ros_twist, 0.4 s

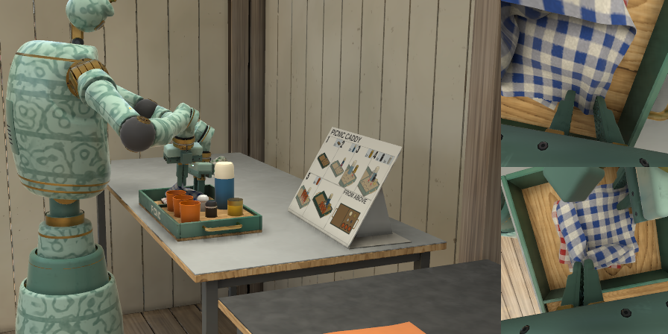R 329 -258 101, 0 21 -98, 100 2 1, 2. L 413 -161 23, -7 -3 -100, -2 100 -3, 26. Base. Camera -256 -2318 556, 36 91 -19, 93 -37 0

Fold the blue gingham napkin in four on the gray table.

right_twist: {linear: {x: 0.000, y: 0.000, z: 0.000}, angular: {x: 0.00, y: 0.00, z: 0.00}}
right_gripper: {position: 0.001}
left_twist: {linear: {x: 0.000, y: -0.006, z: 0.000}, angular: {x: -0.02, y: 0.00, z: 0.00}}
left_gripper: {position: 0.020}
cmd_vel: {linear: {x: 0.000, y: 0.000}, angular: {z: 0.000}}
